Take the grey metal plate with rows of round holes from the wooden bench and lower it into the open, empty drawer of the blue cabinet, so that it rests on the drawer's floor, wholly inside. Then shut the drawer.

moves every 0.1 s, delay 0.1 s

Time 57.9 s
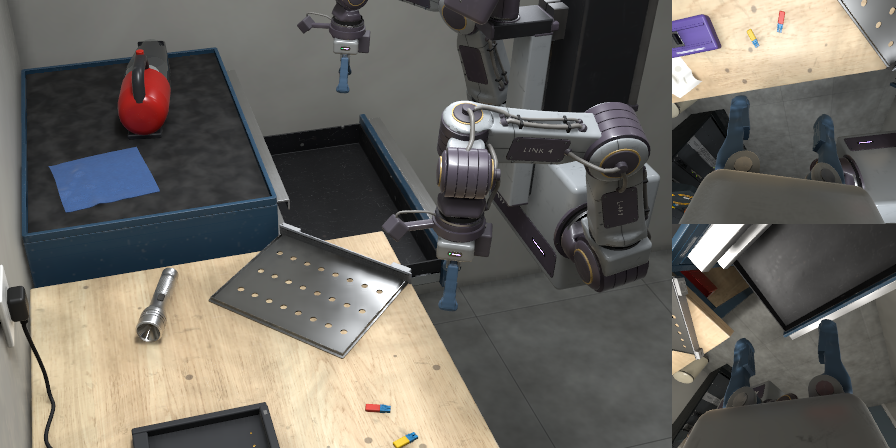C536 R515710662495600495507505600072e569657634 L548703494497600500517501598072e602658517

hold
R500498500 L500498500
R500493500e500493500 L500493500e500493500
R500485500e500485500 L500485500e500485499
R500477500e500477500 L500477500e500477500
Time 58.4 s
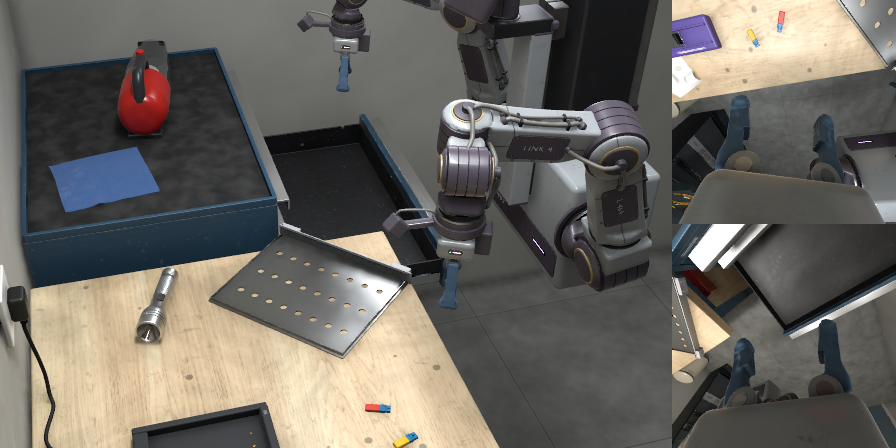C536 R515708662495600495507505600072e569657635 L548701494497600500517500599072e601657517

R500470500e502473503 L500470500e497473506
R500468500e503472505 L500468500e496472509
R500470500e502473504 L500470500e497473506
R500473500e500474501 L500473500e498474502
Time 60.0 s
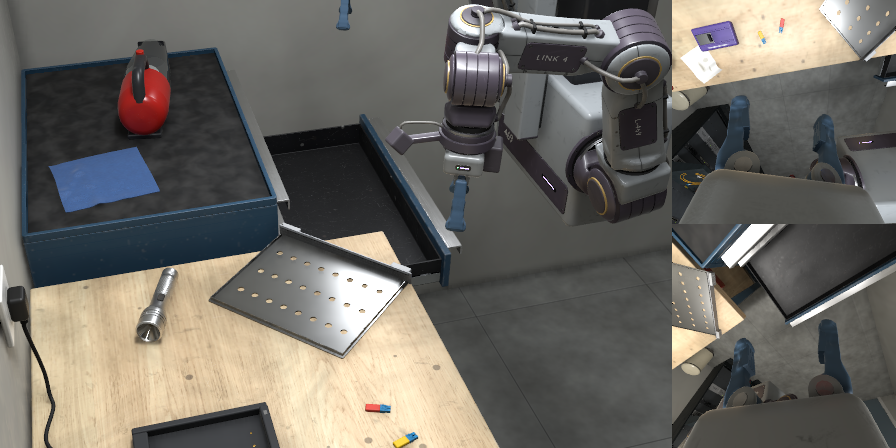C536 R515677662495600495507505600072e569624634 L548670494497600500517500598072e602625517

hold
hold
B493500500
B478500500
B463500500
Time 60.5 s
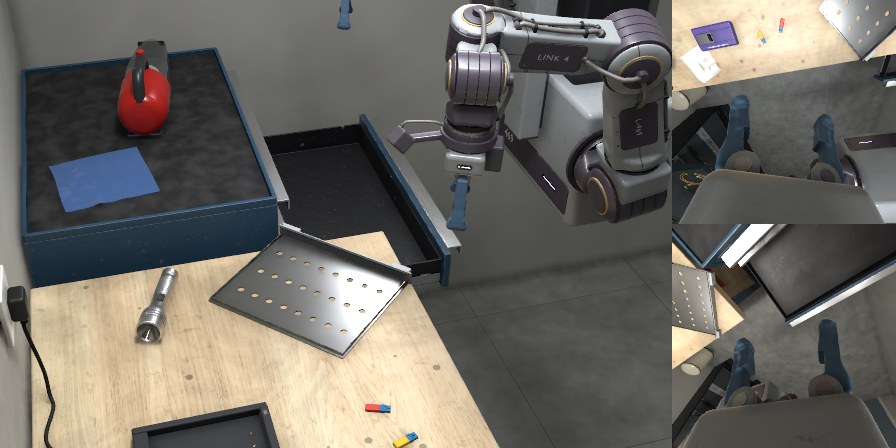C536 R516677662494600495507505600072e570624634 L549670495497600500517501598072e603625517

B455500500
B457500500
B468500500
B485500500
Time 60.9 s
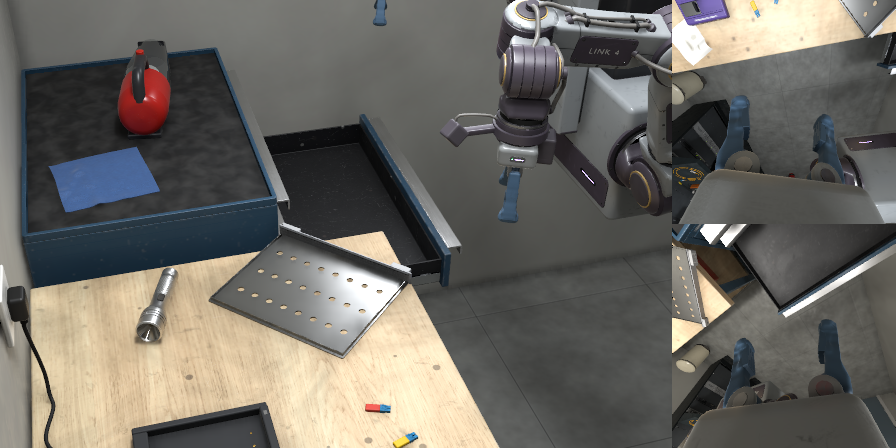C536 R534677667495600495507505600072e586624639 L567670499497600500517500598072e619625521

hold
L497499499
hold
hold
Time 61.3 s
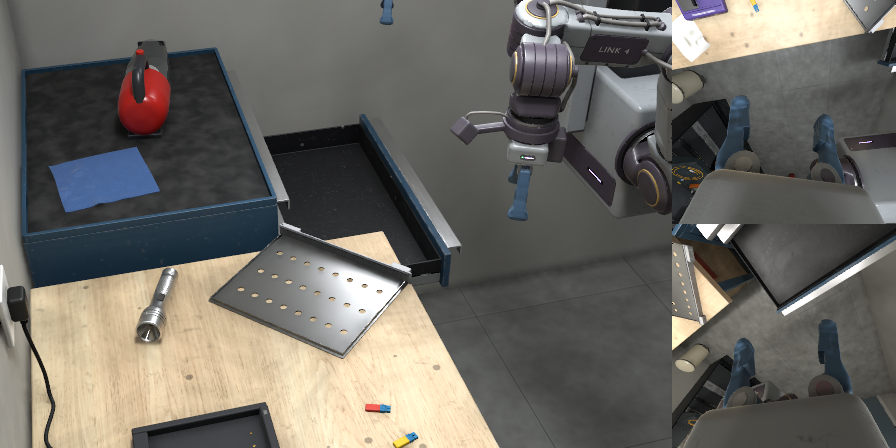C536 R536677667495600495507505600072e590624640 L568670500497600500517501598072e622625522

hold
R494505496500501501500
R487511492500503501500
R477519486501505502500
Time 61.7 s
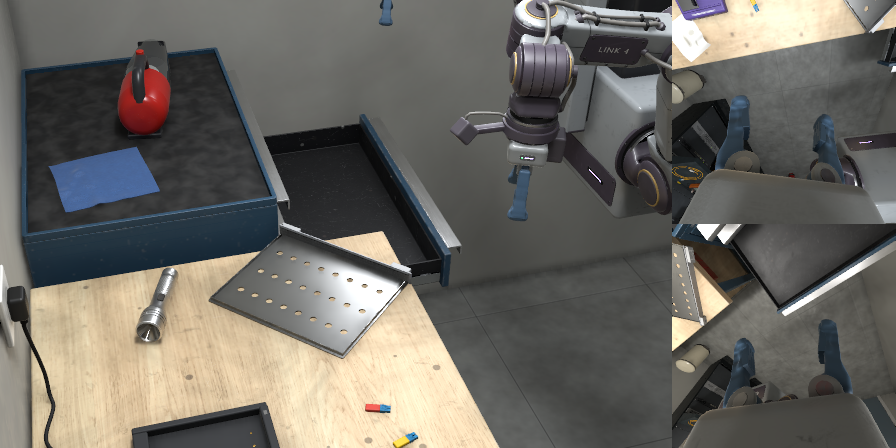C536 R535678667494600495508505600072e590624639 L569670500497600500517500598072e622625522

R469525481501506504500
R460533475501508505500
R455539470501509507500
R452543465502511508500
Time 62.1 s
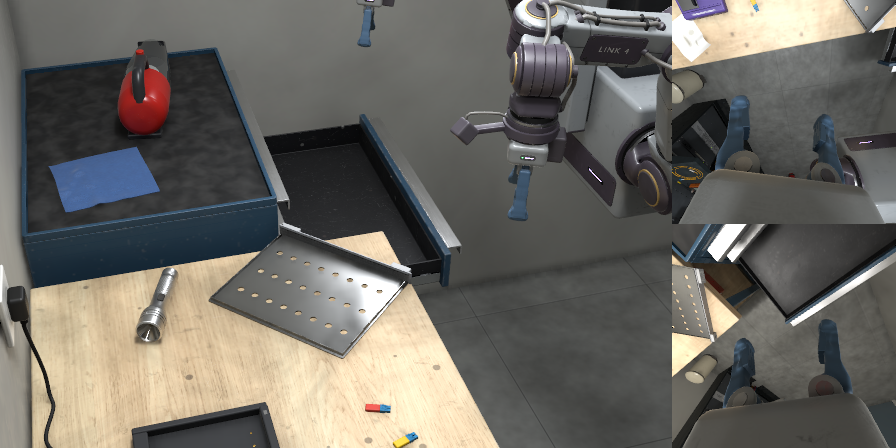C536 R524687660490599497515504599072e583627635 L569670500497600500517501598072e622625522

R452544462502511509496
R454546459503511510500
R456546457503510511487
R461547453503510513500e488522471
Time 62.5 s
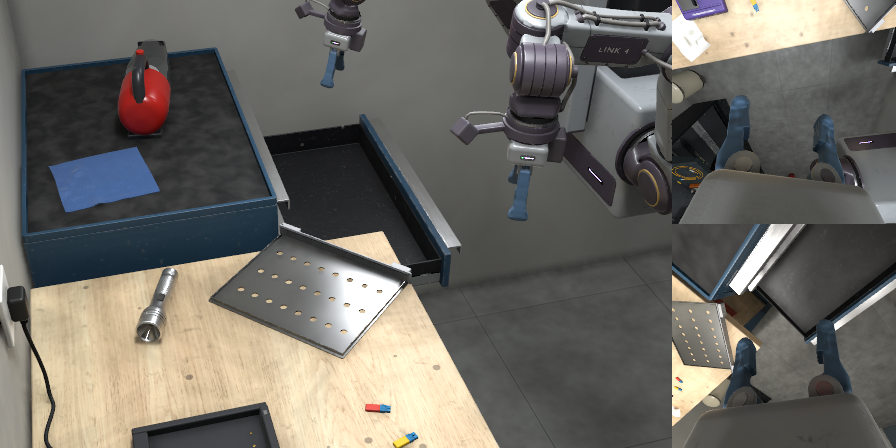C536 R507702648481598502528503596067e574635627 L569670500497600500517501598072e622625522

R465547450503509514484e494518476
R472547447504509515500e499514478
R479544448504508516500e499513481
R488531462503505512500e499504495
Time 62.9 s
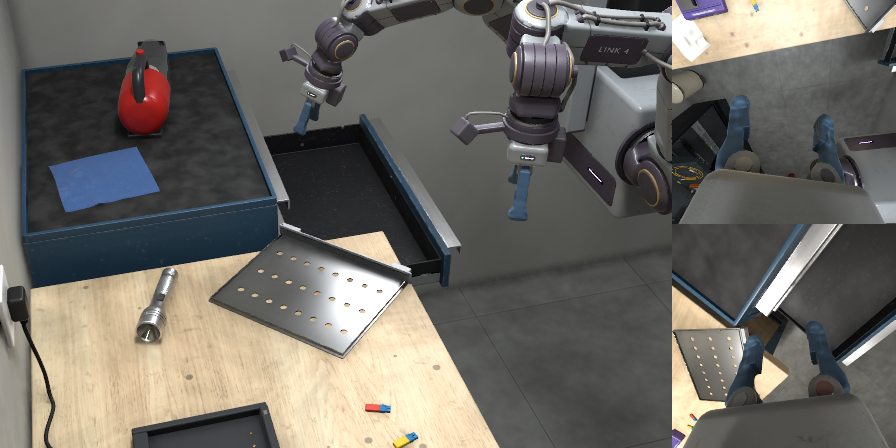C536 R495719631467594509538504593048e570642619 L569670500497600500517501598072e622625522

Re497495513
Re494490527
Re492489533
R500499499e490493535
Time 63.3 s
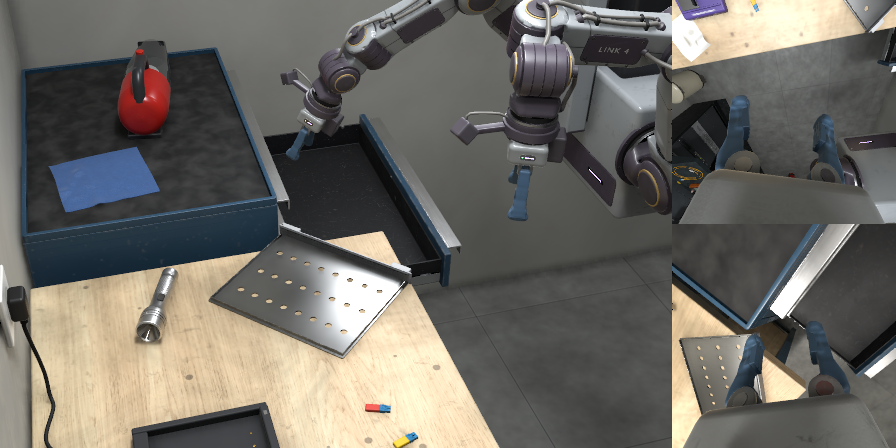C536 R493725624460591512540505591048e568642620 L569670500497600500517500598072e622625522

R500503494500501502490e489498529
R501515477501502507500e490508503
R504528459503503513486e494518475
R512537444503503517500e498524457
